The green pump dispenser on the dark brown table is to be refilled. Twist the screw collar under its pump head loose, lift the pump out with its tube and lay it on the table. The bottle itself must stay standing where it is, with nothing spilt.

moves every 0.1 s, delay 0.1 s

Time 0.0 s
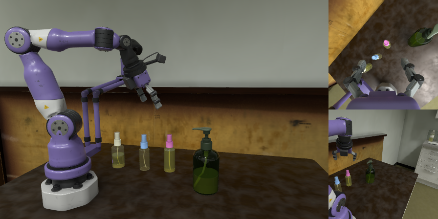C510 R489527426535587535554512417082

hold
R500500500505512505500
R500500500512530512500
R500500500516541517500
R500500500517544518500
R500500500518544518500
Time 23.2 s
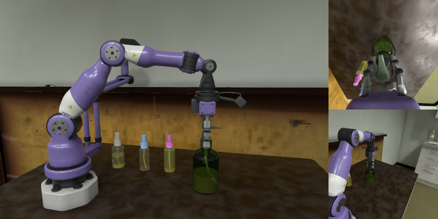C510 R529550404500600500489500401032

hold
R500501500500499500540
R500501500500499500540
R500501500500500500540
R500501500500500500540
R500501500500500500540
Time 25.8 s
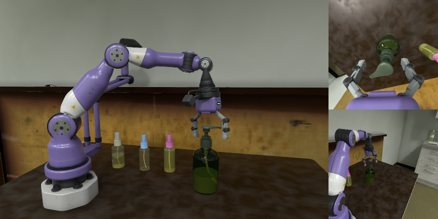C510 R532548404506599487430514570082

R498501500494545486500
R497501500495545483500
R496502501496543481500
R496502501497543480500
R497501500499543480500
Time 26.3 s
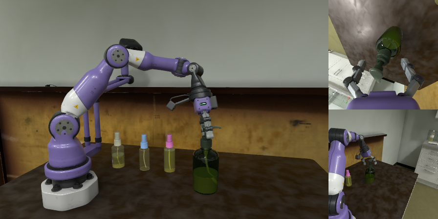C510 R530549405515593467515531594082

R498501500501541479500
R498501500503537480500
R498501501504533482500
R499500500504526486500
R500500500504518490500
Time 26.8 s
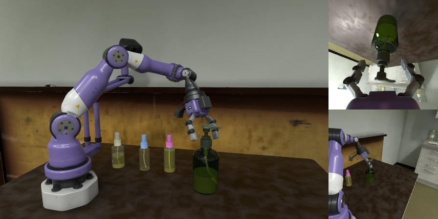C510 R529550405520587455583510555082

R500500500502509495500
hold
R500500500500500500500
hold
R500500500500500500460
R500500500500500500460
R500500500500500500460
hold
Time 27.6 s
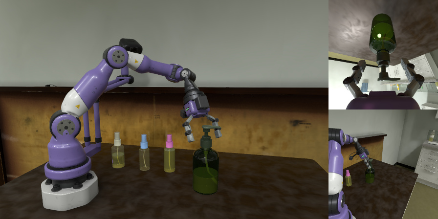C510 R529550405520587454592500540082

hold
R500500500500500500460
R500500500500500500460
R500501500500500500490
R500501500500500501490
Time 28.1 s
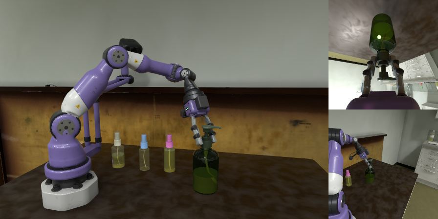C510 R529549405520587454592500540033

R500501500500500501490
R500502500501499500490
R500504500501492500500
R500505500501484501500
R499506500501481501500
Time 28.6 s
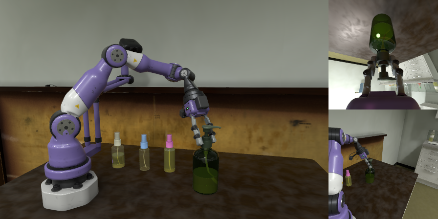C510 R529549405523587456589499545033

R499506500501481501500
R500506500501481501500
R499506500500480501500
R499506500500480501500
R500506500501480502500
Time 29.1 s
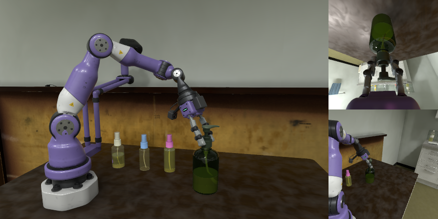C510 R529549405537586466568499573032

R500506500500480502500
R499506500500481501500
R499506499500481501500
R500506500500480501500
R500506500500480501500
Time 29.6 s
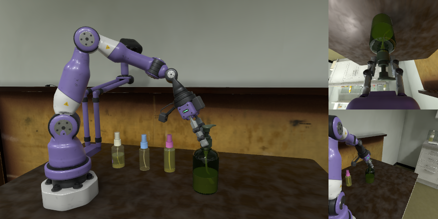C510 R529549404547587482537499593032

R499506499500481501500
R499506499500481501500
R500504499499482501500
R500497500499489501500
R500490500500496500500
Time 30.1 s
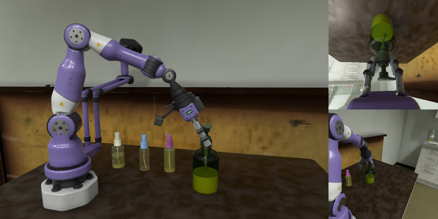C510 R529549404550587499502500600032

R500490500
R500495500500500500500
hold
hold
R500491500500501500500
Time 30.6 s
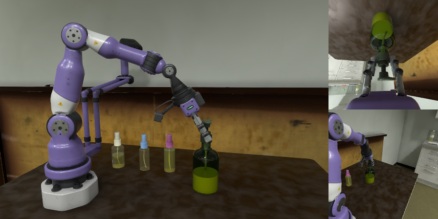C510 R529546404550587501499500600032

R500479500500503500500
R501468500500504500500
R501461500500505500500
R500456500500506500500
R500454500500506500500
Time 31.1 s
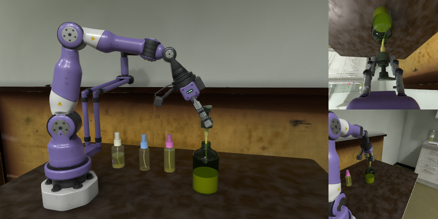C510 R529533404550587498505500600032

R501454500500506500500
R501457498500507500500
R502472489502510500500
R504488479505514500500
R505497474507517500500
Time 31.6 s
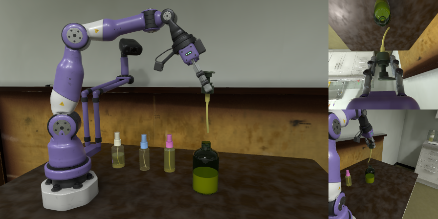C510 R529510402548587492519498598032

R504501475509517500500
R503503478510515500500
R503506480510514500500
R503508482511514500500
R503510483512514501500
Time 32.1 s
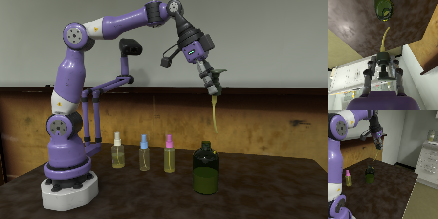C510 R531511389546589494547482586032

R502513485512514501500
R502514487513513501500
R502515488513513501500
R501516489513513501500
R501518491513512501500
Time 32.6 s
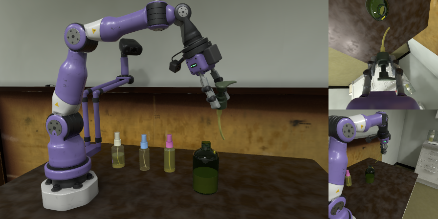C510 R532518381544590503568465565032

R501519491513512501500
R501519492513512501500
R501519493514512501500
R501520493514513502500
R501521494513512502500
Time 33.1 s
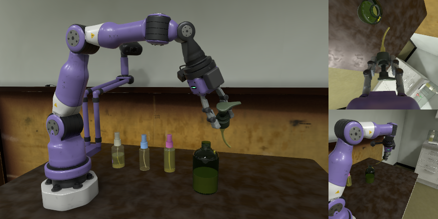C510 R533529376545588516580453536032

R501521494513512502500
R500521495514512502500
R500521496514512501500
R500522496513512501500
R500522496513511502500
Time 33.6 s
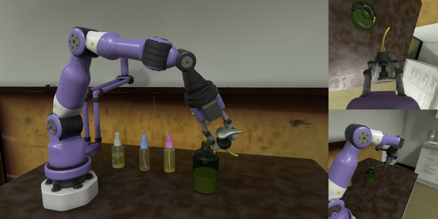C510 R533541374547583529587450503032

R501521497514511502500
R500521497514512502500
R500521497513512502500
R500521498513511502500
R500521498514511502500
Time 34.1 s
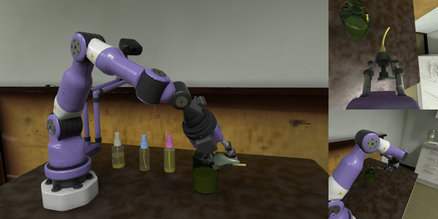C510 R533553372552576539585456471032

R500520498514511502500
R500520499514511502500
R499519499514512502500
R500518499514511502500
R500518499514511502500
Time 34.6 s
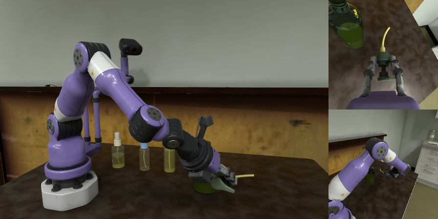C510 R533564371559566547577471443032

R500518499514511501500
R499518499515511501500
R499517499515510502500
R500518500512509502500
R500518500509507501500
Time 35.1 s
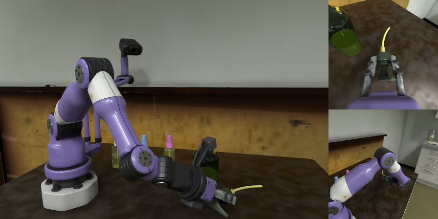C510 R533574371568554551563493423032

R500518500505504501500
R500516500
R500509500500500500500
hold
R499501500
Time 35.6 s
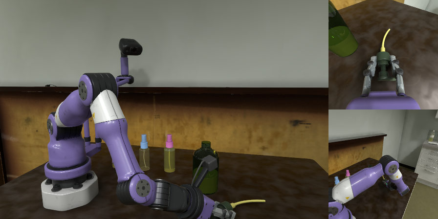C510 R533582371571550550558500419033

hold
R500501500500500500540
R500501500500500500540
R500501500501500500540
R500500500501500500540
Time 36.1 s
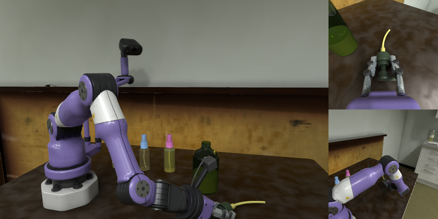C510 R533583370571550550558500418032

R500500500500500500540
R500500500500500500530
hold
hold
hold
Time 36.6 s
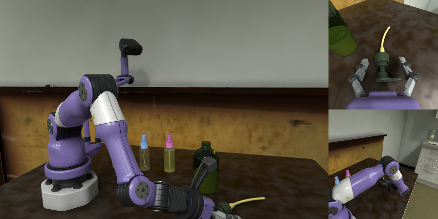C510 R533583370571549551558501418073

hold
R499498500499500501500
R497491498497500504500
R495482496495500507500
R492473495493500509500
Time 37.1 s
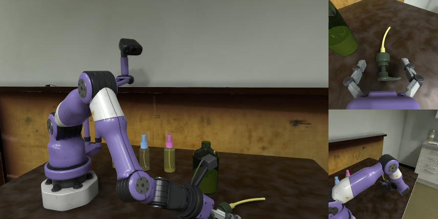C510 R533581370569552549558500418082

R491466494492500511500
R492462493492500512500
R493460494492499511500
R493460495493499510500
R494463495494500509500
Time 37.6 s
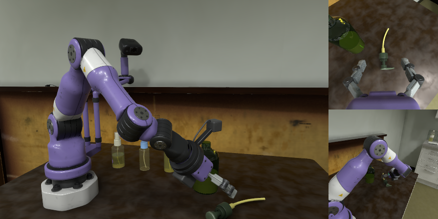C510 R528562367557571541558500418082

R497477497496500506500
R499492499
hold
hold
hold
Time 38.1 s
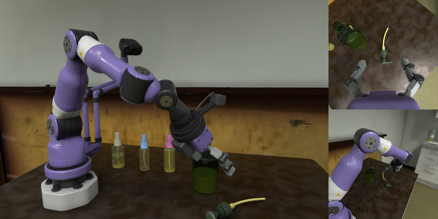C510 R526552366550579536558501418082

hold
hold
hold
hold
hold
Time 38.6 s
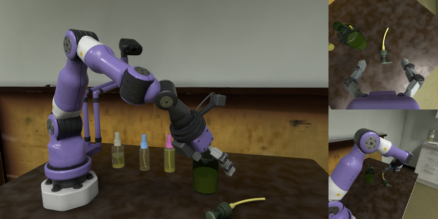C510 R526552366550579536558501418082

hold
hold
hold
hold
hold
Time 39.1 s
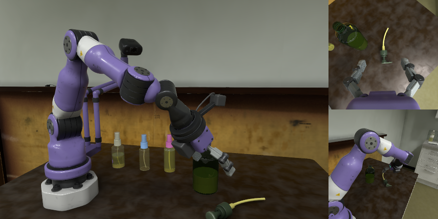C510 R526552366550579536558501418082

hold
hold
hold
hold
hold
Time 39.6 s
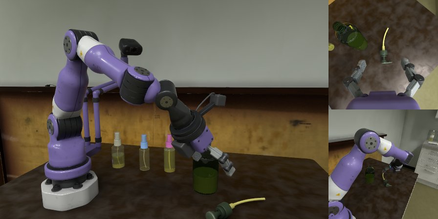C510 R526552366550579536558501418082

done
